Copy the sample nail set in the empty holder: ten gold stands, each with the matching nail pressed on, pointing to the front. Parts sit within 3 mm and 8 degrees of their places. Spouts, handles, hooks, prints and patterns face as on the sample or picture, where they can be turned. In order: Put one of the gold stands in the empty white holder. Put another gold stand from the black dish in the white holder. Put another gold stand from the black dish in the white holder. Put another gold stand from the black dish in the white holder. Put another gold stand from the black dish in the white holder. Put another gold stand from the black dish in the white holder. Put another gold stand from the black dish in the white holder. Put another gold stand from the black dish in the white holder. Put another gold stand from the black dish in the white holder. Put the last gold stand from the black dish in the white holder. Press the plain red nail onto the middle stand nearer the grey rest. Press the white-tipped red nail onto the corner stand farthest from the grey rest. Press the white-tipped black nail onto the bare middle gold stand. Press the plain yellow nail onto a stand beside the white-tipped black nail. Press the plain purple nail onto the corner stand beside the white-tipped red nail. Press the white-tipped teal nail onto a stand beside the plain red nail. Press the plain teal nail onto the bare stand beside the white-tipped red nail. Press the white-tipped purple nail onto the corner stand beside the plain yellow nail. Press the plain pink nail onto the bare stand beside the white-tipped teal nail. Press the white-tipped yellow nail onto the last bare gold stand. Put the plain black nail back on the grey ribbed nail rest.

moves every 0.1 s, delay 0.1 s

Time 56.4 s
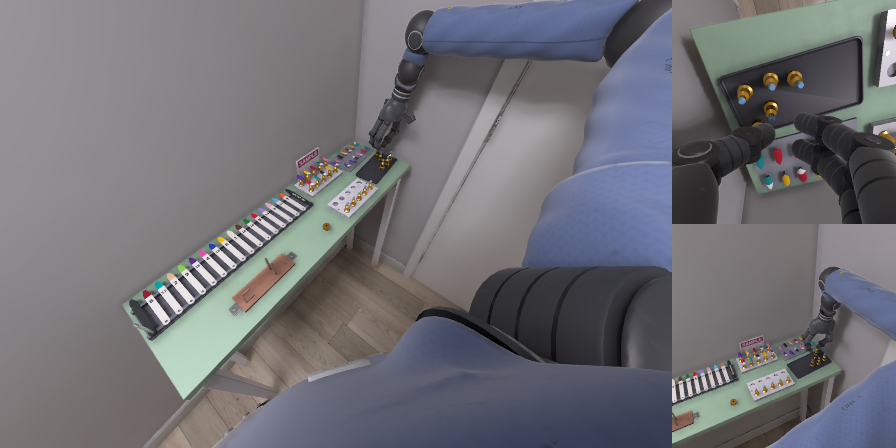C550 R552618459480598506420488442017t500479677i515519678m485519678e638515370

R501500500
hold
hold
hold
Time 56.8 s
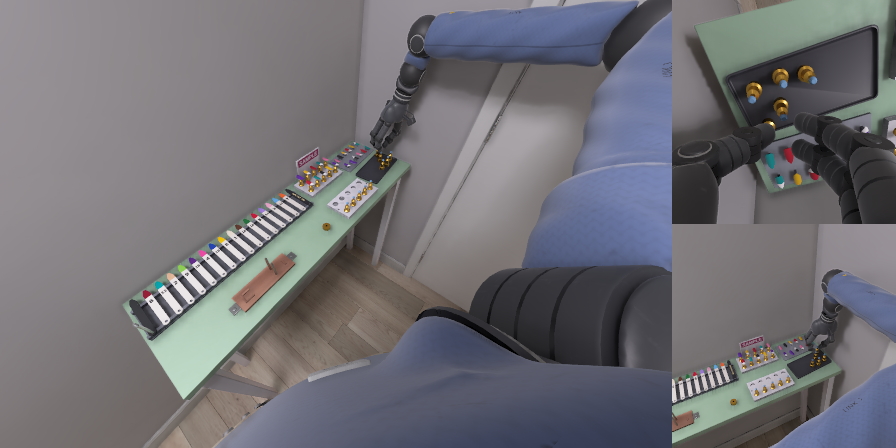C550 R552618460480598508419488442017t500479677i515519678m485519678e639516370

R498506499
R497515498
R498519498
R499518498
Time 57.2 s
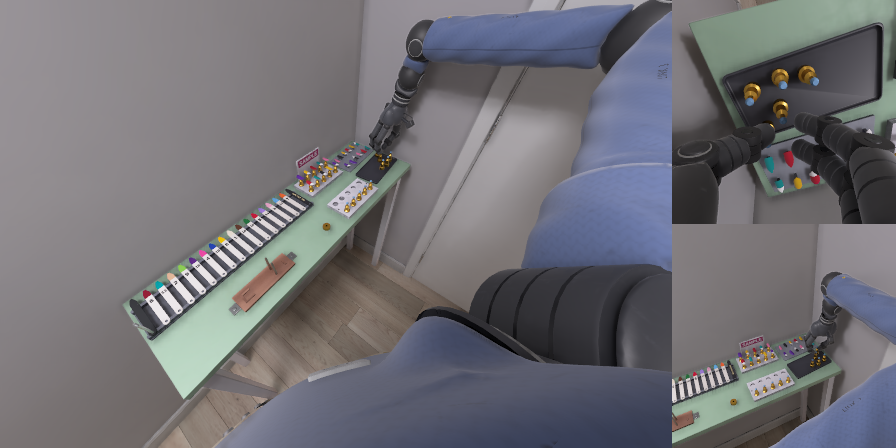C550 R551623460480598508419488442017t500479677i515519678m485519678e638518371

R499513499500500500500e499514504
R500508498e499514504
R500503498e500509502
hold
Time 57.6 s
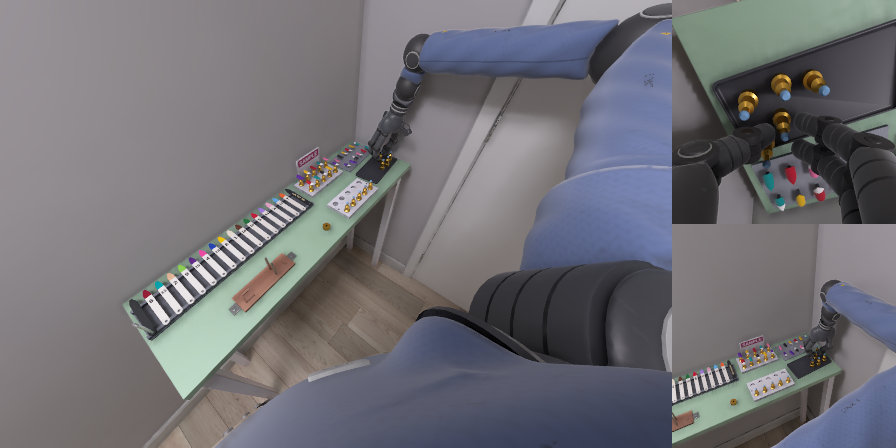C550 R551629459480598507419488442017t500479677i515519678m485519678e638523372

hold
hold
Rt500505500i500494500m500494500
hold
Rt500505500i500494500m500494500
